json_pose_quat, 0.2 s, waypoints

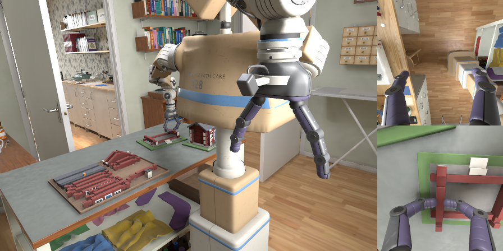R -254 -632 49, 0 0 -100, 99 -15 0, 10, tips 0 -14 130, 0 13 130. L 408 391 398, 0 0 -100, 0 -100 0, 126, tips 0 75 146, 0 -74 147. Base. Camera 769 570 575, -67 -68 -30, -70 71 -5
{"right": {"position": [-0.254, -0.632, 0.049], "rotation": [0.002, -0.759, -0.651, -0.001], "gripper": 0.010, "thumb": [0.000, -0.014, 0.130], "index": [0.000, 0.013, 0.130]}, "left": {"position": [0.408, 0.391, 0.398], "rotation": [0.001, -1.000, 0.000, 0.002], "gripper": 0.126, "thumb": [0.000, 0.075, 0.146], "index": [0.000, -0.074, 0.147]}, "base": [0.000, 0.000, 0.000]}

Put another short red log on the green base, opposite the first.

{"right": {"rotation": [0.000, -0.758, -0.652, 0.001], "gripper": 0.000, "thumb": [0.000, -0.002, 0.123], "index": [0.000, -0.005, 0.119]}, "left": {"rotation": [0.001, -1.000, 0.000, 0.001]}}
